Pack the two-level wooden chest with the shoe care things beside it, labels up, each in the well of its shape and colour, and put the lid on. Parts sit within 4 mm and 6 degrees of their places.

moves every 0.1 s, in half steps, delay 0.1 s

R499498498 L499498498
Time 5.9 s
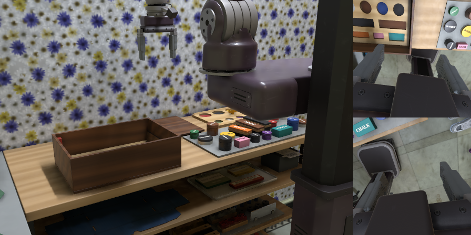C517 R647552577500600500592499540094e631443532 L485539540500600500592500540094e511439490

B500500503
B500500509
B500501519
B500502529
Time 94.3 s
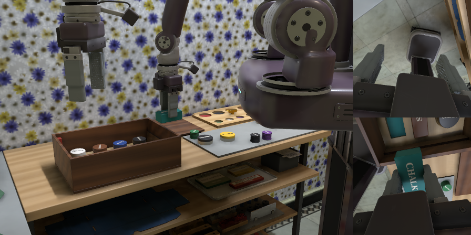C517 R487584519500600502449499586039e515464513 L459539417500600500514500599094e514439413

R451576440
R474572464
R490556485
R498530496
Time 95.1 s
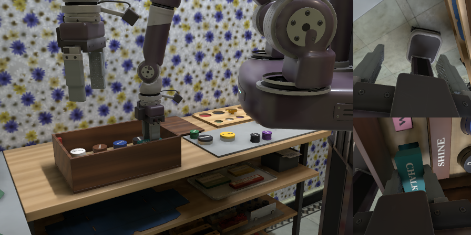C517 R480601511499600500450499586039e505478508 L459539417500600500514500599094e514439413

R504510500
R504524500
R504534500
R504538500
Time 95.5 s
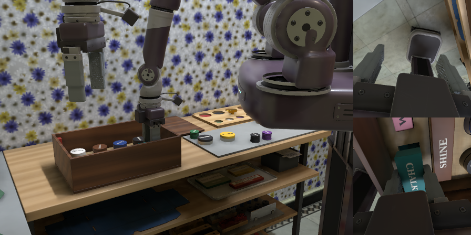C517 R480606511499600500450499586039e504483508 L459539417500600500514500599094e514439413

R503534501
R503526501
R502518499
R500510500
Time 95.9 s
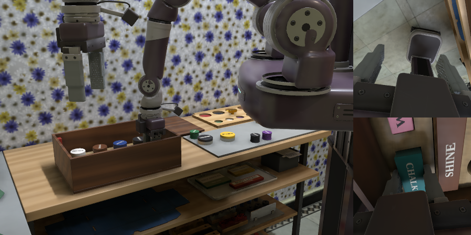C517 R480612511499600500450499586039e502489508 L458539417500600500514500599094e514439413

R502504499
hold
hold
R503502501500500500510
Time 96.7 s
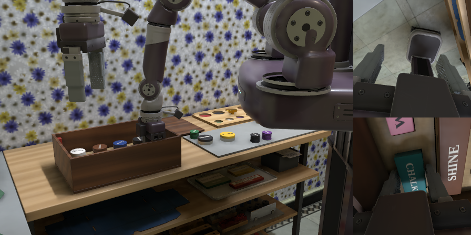C517 R480613511498600500450499586047e502490509 L459539417500600500514500599094e514439413

R503460501
R506434506500502500500
R511410517500508500500
R524400535500516500500
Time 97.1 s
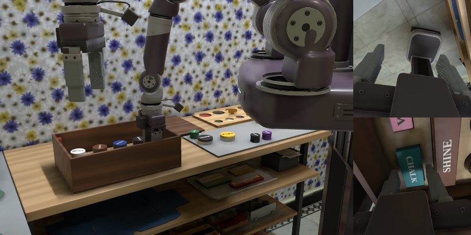C517 R481603512498600500451499587047e506477509 L458539417500600500514500599094e514439413

R539404559500528500500
R551424577500540500500
R557446592500548500500
R559468595501554502500
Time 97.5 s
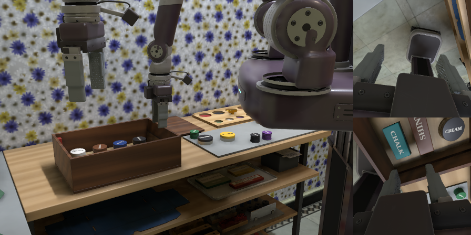C517 R489584525497600501473498596047e519462519 L459539417500600500514500599094e514439413

R559482591501558502500
R556492586503558501489
R555498584503558501500
R553502580503558501500
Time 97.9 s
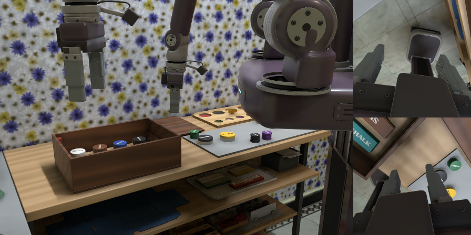C517 R501581545495600502515498599036e527459531 L459539417500600500514500599094e514439413

R550504580504558503500
R549504578504558503500
R548504576502558504500
R547502574502558504500
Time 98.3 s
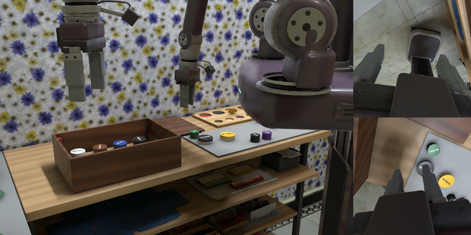C517 R511582562494600505555499584036e534461541 L459539417500600500514500599094e514439413

R547502574504558503500
R547504574504558503500
R548504572502558504500
R546502573503558505500
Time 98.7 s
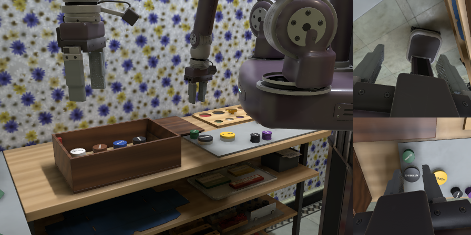C517 R521583578494599508585501553036e541463549 L459539417500600500514500599094e514439413

R546502573505558504500
R549504573502558504500
R549502573502558504500
R549502573502558504500
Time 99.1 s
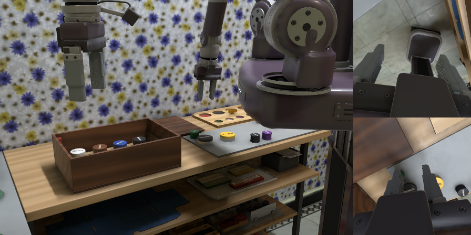C517 R532584596495599512600504507036e547467557 L459539417500600500514500599094e514439413

R550502575502558504500
R551504577500558504500
R552504579502558504500
R556506581504556498500
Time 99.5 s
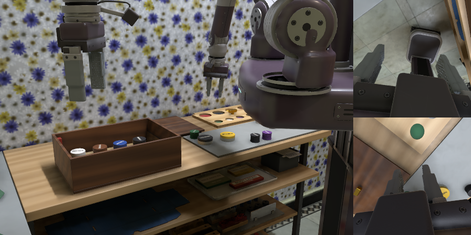C517 R541585611497599513595507470036e553473565 L459539417500600500514500599094e514439413

R559508584503556489500
R563514586503556485500
R565520590505554484500
R565532590505550488500
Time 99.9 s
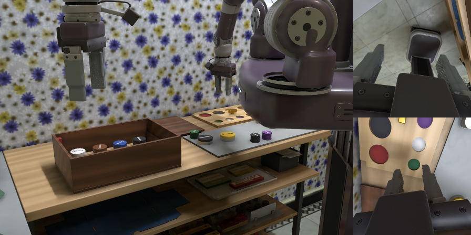C517 R554588629509599513575501434036e557485574 L459539417500600500514500599094e514439413

R558546585505544493500
R546554564504532495500
R528554535504518498500
R512538514
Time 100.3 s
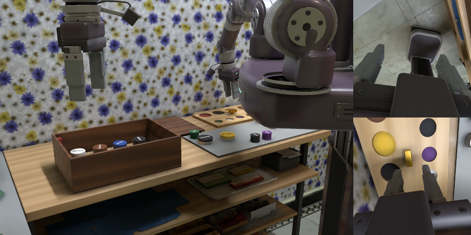C517 R565600646517598510553499415036e560507581 L459539417500600500514500599094e514439413

R504516503
hold
hold
hold
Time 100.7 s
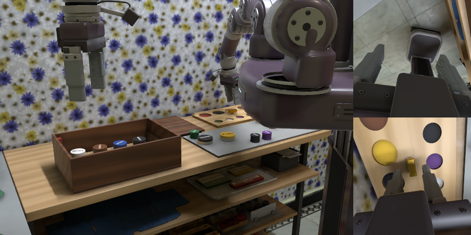C517 R565602646518598511552500415036e560510581 L459539417500600500514500599094e514439413

R500522500
R500546500
R500552500
R500544500
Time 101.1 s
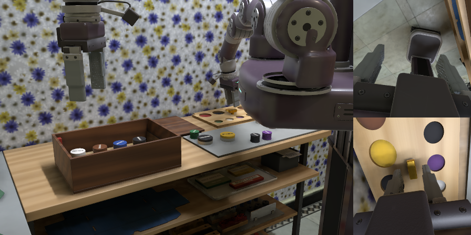C517 R565609646518598510552500415036e560519580 L459539417500600500514500599094e514439413

R502528499
R502514499
R501504497
R501500497
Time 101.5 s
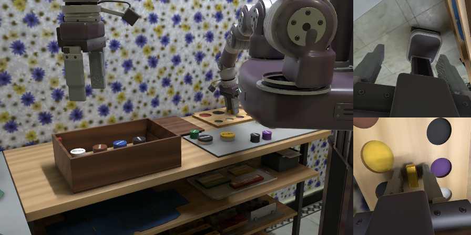C517 R565615647518598510552500415036e560525580 L459539417500600500514500599094e514439413

hold
R503498496500502500464
hold
hold
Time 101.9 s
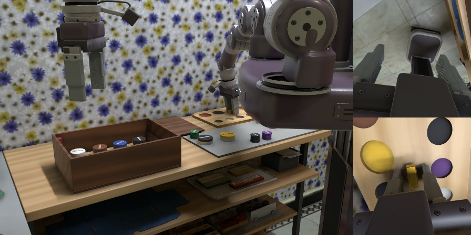C517 R565615646518598510552500414019e560525580 L459539417500600500514500599094e514439413

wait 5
R501496497
hold
hold
R501476497e500464509
R499456494e498438508 Le502500499
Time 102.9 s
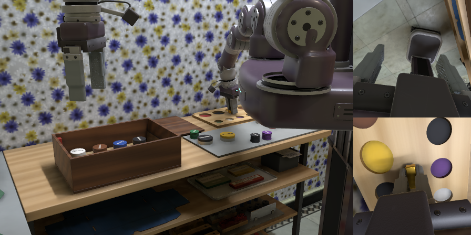C517 R565615646518598510552500414016e560522581 L459539417500600500514500599094e514439413

R489432483
R474420464
R451420440500500500500
R433430416
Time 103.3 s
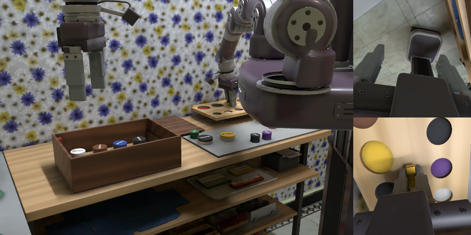C517 R559599640518598512552501414016e556499579 L459539417500600500514500599094e514439413

R424444402
R419458398
R418470396
R418476396498500501500
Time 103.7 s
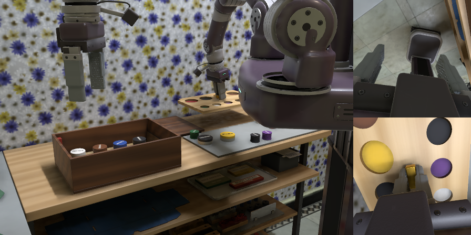C517 R541590618518598512552501414016e545481568 L459539417500600500514500599094e514439413

R418478396499500503500
R417478395
R417478395
R416480396
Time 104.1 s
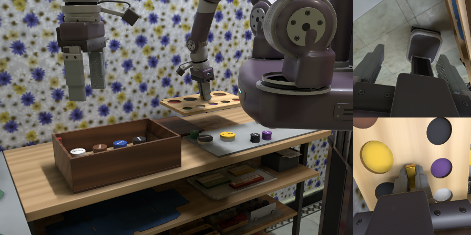C517 R523586596517598512551502414016e534473556 L459539417500600500514500599094e514439413

R416480396499500503500
R416480396
R416480396
R416482396
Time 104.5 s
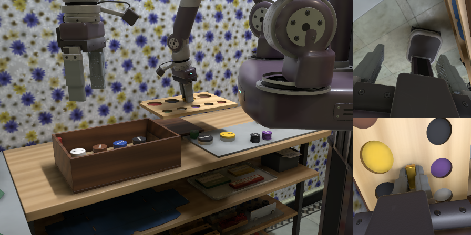C517 R504583574516598512551502414016e524468541 L459539417500600500514500599094e514439413

R417482397499500503500
R417480397
R416480396
R414480397499500503500
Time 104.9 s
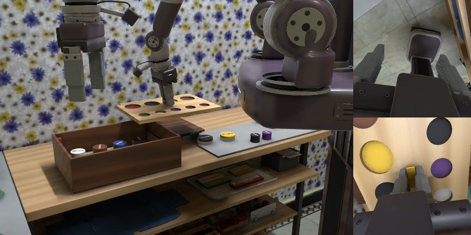C517 R488580554515598512551503414016e515467527 L459539417500600500514500599094e514439413

R414482397
R414484397
R416492396
R417498397499500503500
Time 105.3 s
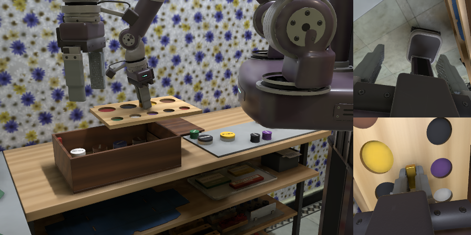C517 R470577532515598512550503414016e506470514 L459539417500600500514500599094e514439413

R425510409
R438522424
R459532450
R478534473
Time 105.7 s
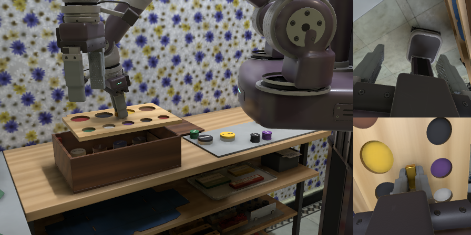C517 R455581514515598512550503414016e498480505 L458539417500600500514500599094e514439413

R492520489
hold
R502496499
hold
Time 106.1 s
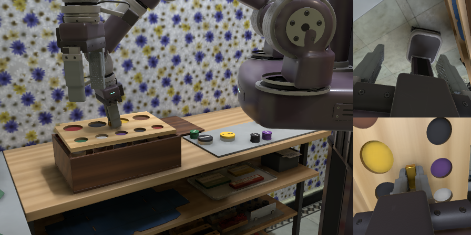C517 R453585512514598512550503414016e497483504 L459539417500600500514500599094e514439413

hold
hold
R503498501
R504498503
hold
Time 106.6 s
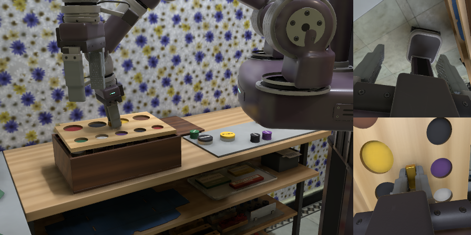C517 R453585512514598512550503414016e497483504 L458539417500600500514500599094e514439413

hold
hold
R503504501501500502500
R503510501
R504510500
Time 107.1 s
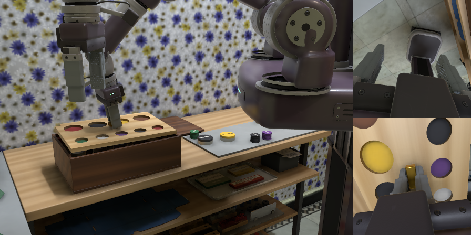C517 R453587512513598512550504414016e497484504 L459539417500600500514500599094e514439413

R504506498
R508504498
R512502498
R511502499499500498500
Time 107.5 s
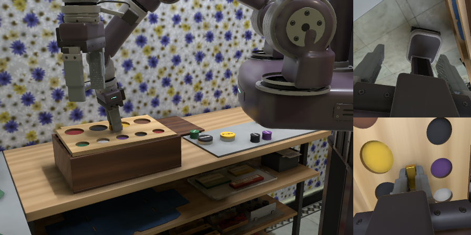C517 R454588512513598512550504414016e497484504 L458539417500600500514500599094e514439413

R511506499498500496500
R509510500498500496500
R506516499498500496500
R503526501
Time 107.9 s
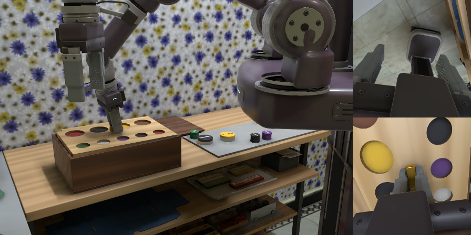C517 R454590512515598511551502414016e496487504 L458539417500600500514500599094e514438413

R501532502
R500532500
R498530501500500500500
R498520501
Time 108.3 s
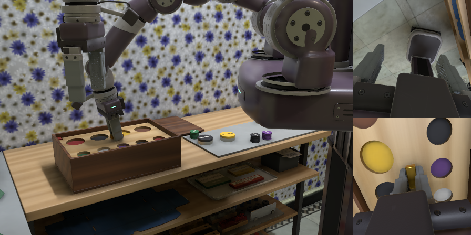C517 R453597512516598511551501414016e494494504 L459539417500600500514500599094e514439413

R501512502
hold
hold
hold
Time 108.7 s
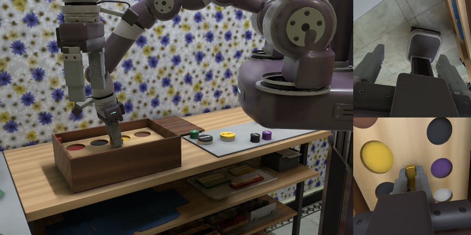C517 R453600512516598511551501414016e494496505 L459539417500600500514500599094e514439413

hold
R503502501500500500514
hold
hold
R502498499
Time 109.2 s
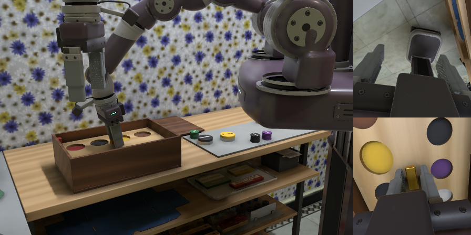C517 R453600512516598511551501414030e494496505 L459539417500600500514500599094e514439413

R504484500
R506462503
R522440515500498500500
R544426531500496500500
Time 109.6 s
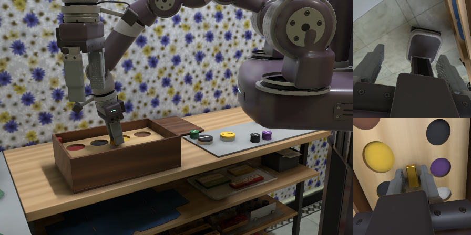C517 R455593514516598511551501414030e496488505 L458539417500600500514500599094e514439413

R569430547500496500500
R588446561500494500500
R600466571496492500500
R603480572489492501500
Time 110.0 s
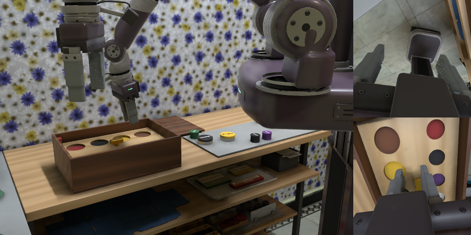C517 R469582524514598511555502416030e507471513 L459539417500600500514500599094e514439413

R603492572485492506540
R602500570481490511540
R602502570483490511538
R603504572492490511500
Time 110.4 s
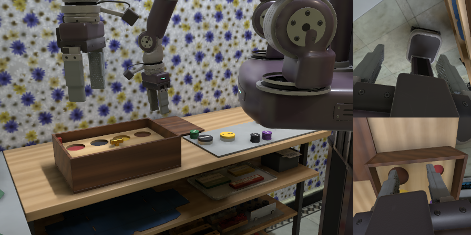C517 R494581541506600498561495421072e520463527 L459539417500600500514500599094e514439413

R604504573500490509500
R605504575506490506500
R605504575507488505500
R603506576509488504500
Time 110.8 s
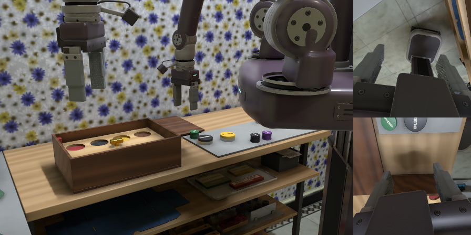C517 R513582556500600499567500426072e535461539 L459539417500600500514500599094e514439413

R605506575510488501500
R605504575512488500500
R605504575511490499500
R607504576510490497500
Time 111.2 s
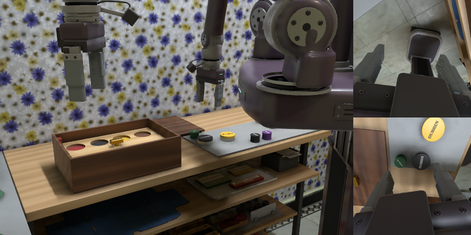C517 R535584572496600506573506432072e549461548 L459539417500600500514500599094e514439413

R608504578509488495500
R607504576508488493500
R607504576508490493500
R609504575506490494500
